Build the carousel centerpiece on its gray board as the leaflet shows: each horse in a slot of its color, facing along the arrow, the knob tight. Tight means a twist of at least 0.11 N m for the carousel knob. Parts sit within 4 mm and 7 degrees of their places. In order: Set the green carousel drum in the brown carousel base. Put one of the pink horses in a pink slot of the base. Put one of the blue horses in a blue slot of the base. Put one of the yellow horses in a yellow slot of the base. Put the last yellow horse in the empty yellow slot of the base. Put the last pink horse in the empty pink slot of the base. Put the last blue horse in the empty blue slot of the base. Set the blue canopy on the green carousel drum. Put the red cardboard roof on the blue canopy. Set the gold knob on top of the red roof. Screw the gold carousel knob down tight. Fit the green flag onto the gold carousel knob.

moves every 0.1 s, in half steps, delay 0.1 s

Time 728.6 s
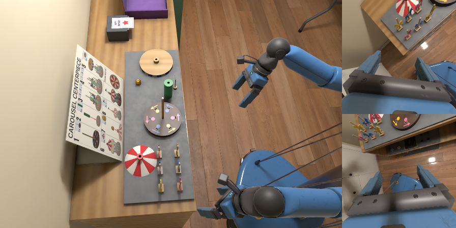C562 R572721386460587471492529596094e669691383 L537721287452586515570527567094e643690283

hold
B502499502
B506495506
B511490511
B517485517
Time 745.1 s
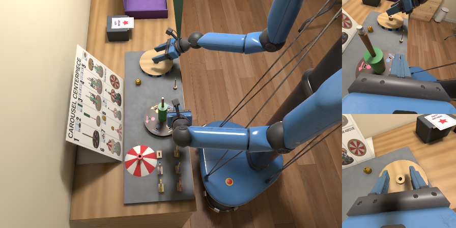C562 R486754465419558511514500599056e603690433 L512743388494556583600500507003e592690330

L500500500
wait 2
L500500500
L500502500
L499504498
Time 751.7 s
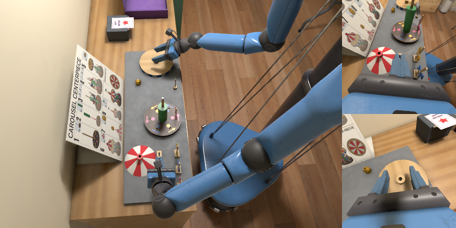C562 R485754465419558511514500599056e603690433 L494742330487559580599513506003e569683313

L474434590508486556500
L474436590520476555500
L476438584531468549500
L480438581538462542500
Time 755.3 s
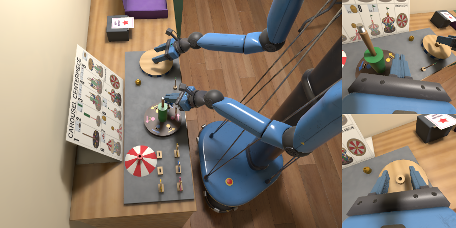C562 R486754465419558511514500599056e603690433 L501744398425556536544500590003e605691327

L500506500
L500506500
L502506499
L500510500
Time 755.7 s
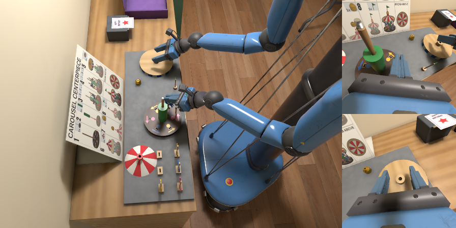C562 R486754465419558511514500599056e603690433 L501745398425556536544500590003e604691328

L498514501
L498510501
L500504500
hold
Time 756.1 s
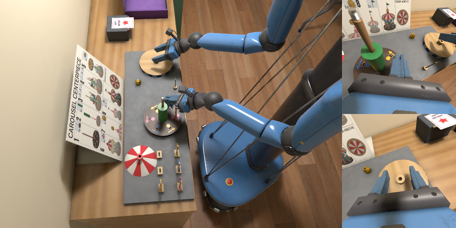C562 R486754465419558511514500599056e603690433 L501748398425556536544500590003e604691328

hold
L500500500500498500513
hold
L500500500500500500500
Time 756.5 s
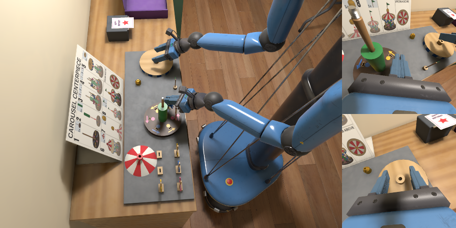C562 R486754465419558511514500599056e603690433 L502748398425556536543500590003e604691328

hold
hold
L500500500
L505496496
L513490493
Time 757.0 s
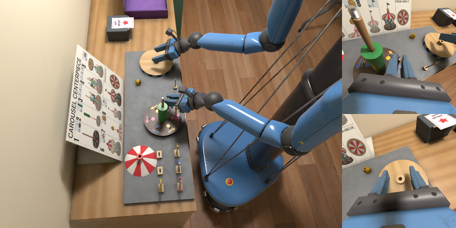C562 R486754465419558511514500599056e603690433 L501748398425556536543500590016e604691328

L528478485500498500528
L543460471500494500500
L547448449500484500500
L535438425500470500500
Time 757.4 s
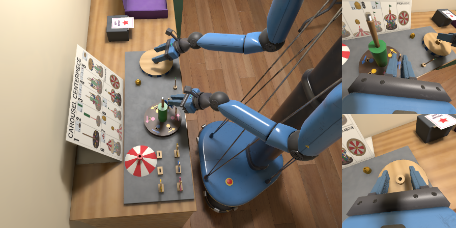C562 R485755465419558511514500599056e603690433 L507743394425556534541500591016e610690323

L512440410500456500500
L484450406500446497500
L464460405500438497500
L452468409499434498500
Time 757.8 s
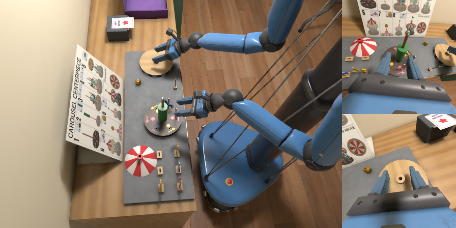C562 R486754465419558511514500599056e603690433 L511730376419557510512500599044e617689316

L450472410499434498500
L456472408499434498500
L464472405499434498500
L471472405500436500500
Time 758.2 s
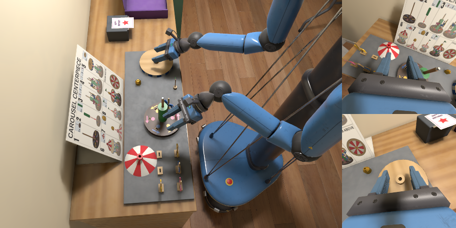C562 R486754465419558511514500599056e603690433 L500724356424559471464500593044e609690324

L478472405502434499500
L484470403500434497500
L491472403500434497500
L500474404502436499500
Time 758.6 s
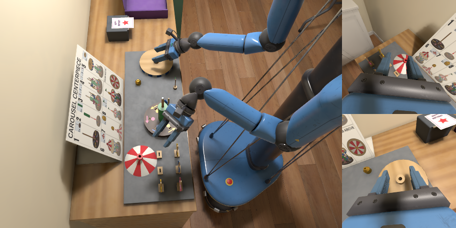C562 R486754465419558511514500599056e603690433 L495718335447560440425500566044e596690333

L504488406502436499500
L506510409502438499500
L508542423500444500500
L506576444500450500500
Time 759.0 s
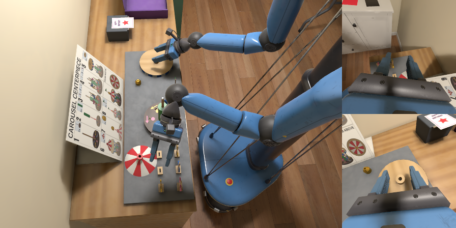C562 R486754465419558511514500599056e603690433 L496716314481561423403500523044e583688335

L503592463502462499500
L503590480502476499500
L503574493500488500500
L502550499
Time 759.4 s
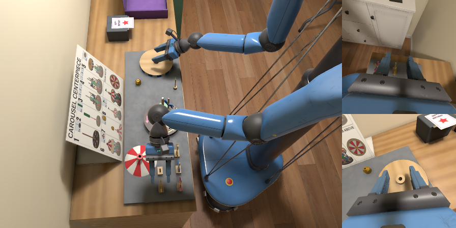C562 R486754465419558511514500599056e603690433 L497735305505561421400501494044e571685336

L501528502
L501512502
hold
hold
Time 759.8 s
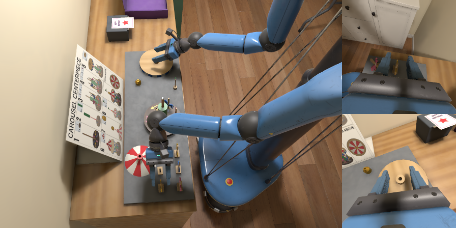C562 R486754465419558511514500599056e603690433 L497742305506561421400500492044e569684336

L500510500
L502522499500500500472
L500526500
L500526500
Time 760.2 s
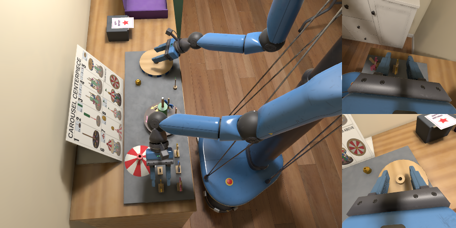C562 R486754465419558511514500599056e603690433 L497745305506561421400500493044e568684336

L498522501
L500514500
L500506500
hold
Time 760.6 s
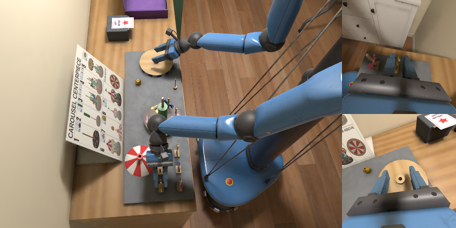C562 R486754465419558511514500599056e603690433 L497750305506561421400500493017e566683337

hold
L500500500501500502484
hold
hold
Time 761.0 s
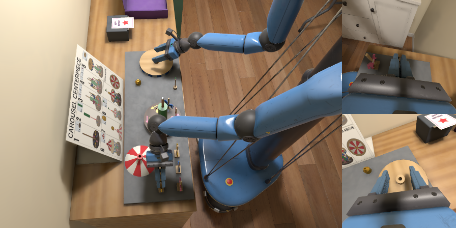C562 R486754465419558511514500599056e603690433 L497750305506562421400500493004e566683337

L500500500
hold
hold
L500492500
L501480502
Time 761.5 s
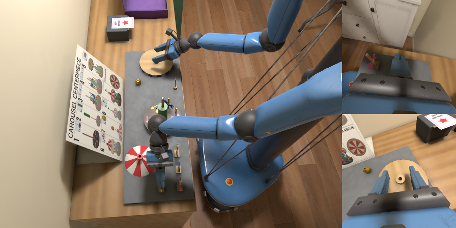C562 R486754465419558511514500599056e603690433 L497750305506562422400500493003e566683337

L497468510
L492462520500502500500
L481458546499506498500
L473456569499510498500
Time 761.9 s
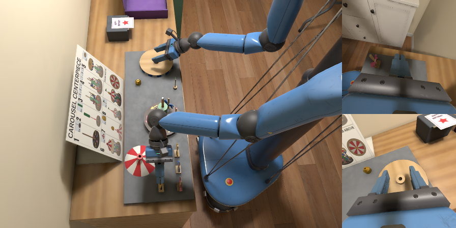C562 R486754465419558511514500599056e603690433 L496743308505562422400500494003e568683337

L465456585500516500500
L464462590500524500500
L463462593500530500500
L467464595500534500500
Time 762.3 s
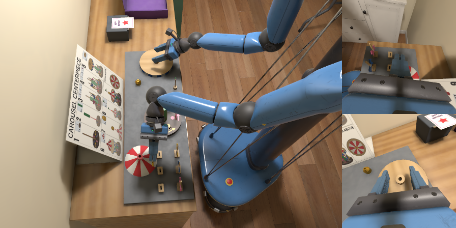C562 R485755465419558511514500599056e603690433 L488733328493562422400500509003e565682343

L473464596500536500500
L479464597500536500500
L486464597500536500500
L491464597500536500500
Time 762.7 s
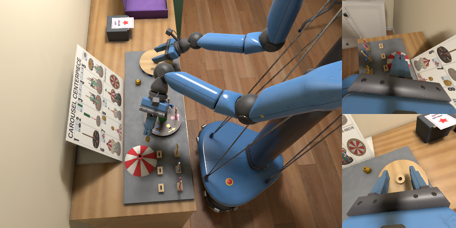C562 R486754465419558511514500599056e603690433 L483725349472561426407500536003e567681350

L499464597502536499500
L507464599502538499500
L513472599501538502500
L514486598501534502500
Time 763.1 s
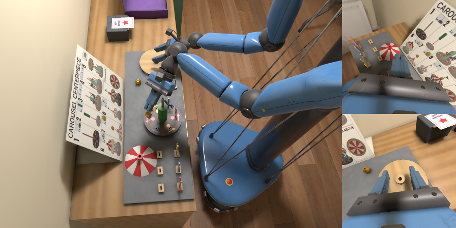C562 R486754465419558511514500599056e603690433 L484717372452562438421500561003e571681355

L513512589500532500500
L512540578500530500500
L508570559500524500500
L505588538500518500500
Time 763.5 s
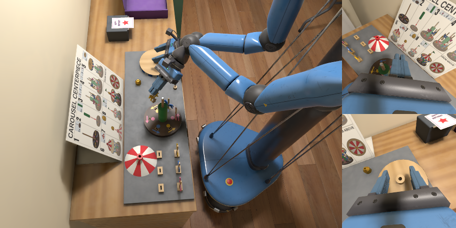C562 R486754465419558511514500599056e603690433 L487722391439561450437500578003e575681359

L502586520502512499500
L500572507502508499500
L500552500
L502532499
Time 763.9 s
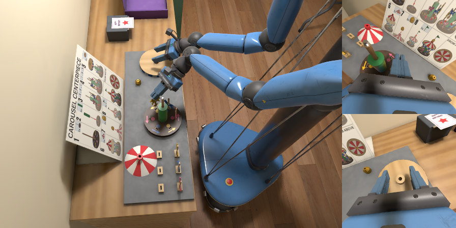C562 R486754465419558511514500599056e603690433 L487740395435561455444501583003e575680362

L500516500
L500508500
hold
hold
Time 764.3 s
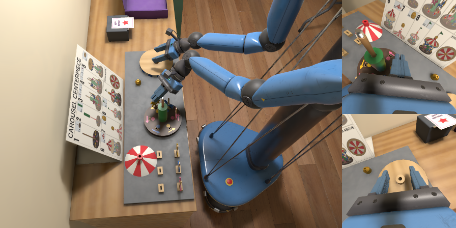C562 R486754465419558511514500599056e603690433 L487743395435562456444500583003e574679363

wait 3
L500502500
L500504500
L500504500
L500504500
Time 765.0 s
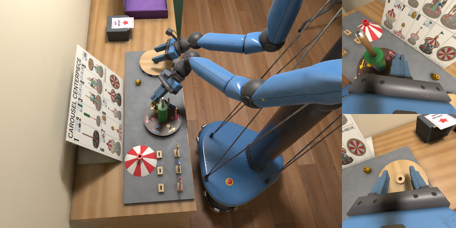C562 R486754465419558511514500599056e603690433 L487744395435562456444500583003e573679364

L500506500
L500506500
L500506500
L500506500
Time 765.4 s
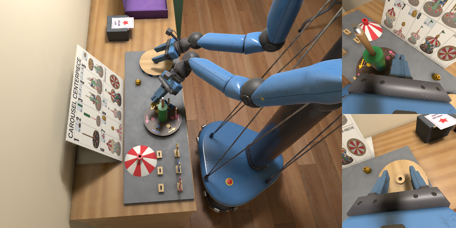C562 R486754465419558511514500599056e603690433 L487745395435562456444500583003e573678364

L502508499
L500512500
L500510500
L500504500
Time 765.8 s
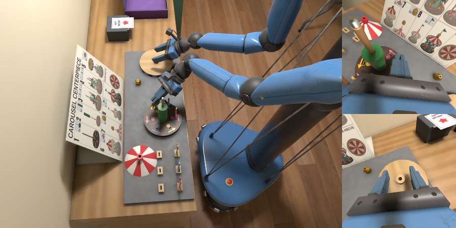C562 R486754465419558511514500599056e603690433 L487747394435562456444500583003e572678365

L500502500
hold
hold
L500500500501500502513
hold
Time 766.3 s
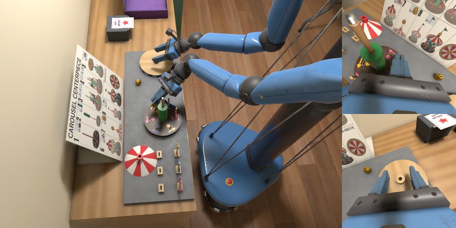C562 R486754465419558511514500599056e603690433 L487748395435562456444500583003e572677365

hold
hold
hold
hold
L502494499
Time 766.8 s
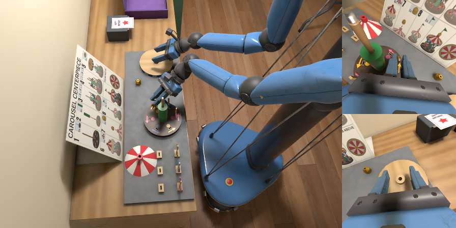C562 R486754465419558511514500599056e603690433 L487748395435561456444500583016e572678365

L502486499
L500474500505498504528
L497458502514498509500
L497434500523494518500
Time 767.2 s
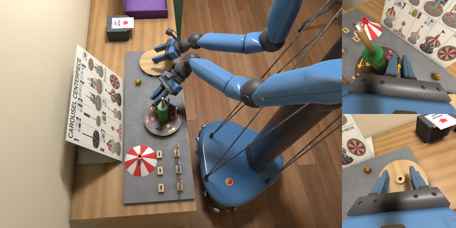C562 R486754465419558511514500599056e603690433 L487745395434561457443497582016e574679363

L498408494530488525500
L498396484534478523500
L499398468534470520500
L500420453529464513500
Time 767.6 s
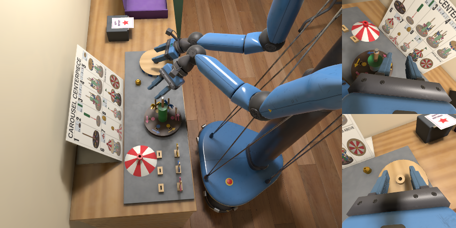C562 R486754465419558511514500599056e603690433 L487726393429560463438472573044e581684354

L499454437521462505500
L503488419512460496500
L512516400506454488500
L528532391501448484500
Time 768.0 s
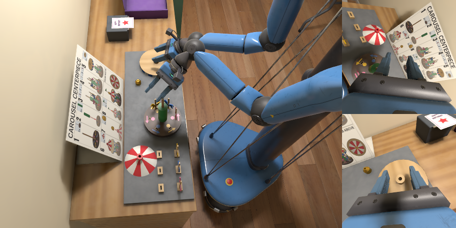C562 R486754465419558511514500599056e603690433 L487715379438564455423458547044e581685350

L549538393500448483500
L567540402499450481500
L582540411498454480500
L582548426492462476500
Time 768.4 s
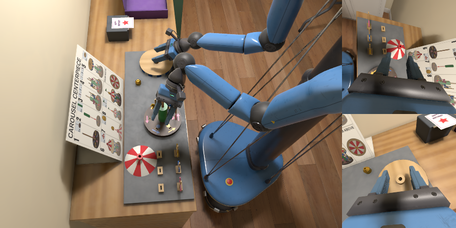C562 R485754465419558511514500599056e603690433 L497723356468571437406469514044e580686346

L571560441486472471500
L550562459482482468500
L526554478482490471500
L511540492485496476500
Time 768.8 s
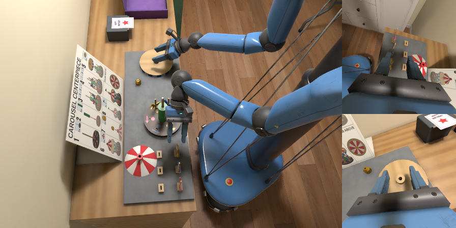C562 R486754465419558511514500599056e603690433 L512736342497568426401489494044e580687343

L503524498493500487500
L503512500498500497500
L503506500
hold
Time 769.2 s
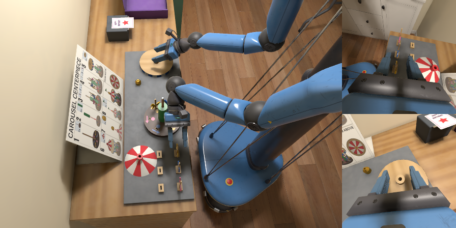C562 R485755465419558511514500599056e603690433 L513742341506562421400500492044e575685346

hold
L500500500
hold
hold
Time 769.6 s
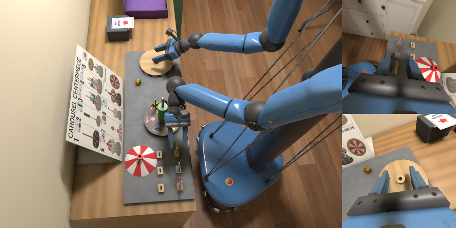C562 R486754465419558511514500599056e603690433 L513742341506562422400500493044e575685346

L500510500
L502520499500500500472
L500526500
L498528501
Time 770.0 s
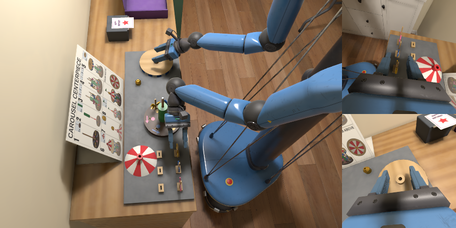C562 R486754465419558511514500599056e603690433 L513745341506562421400500492044e574684347

L498522501
L500514500
L500506500502502499500
hold
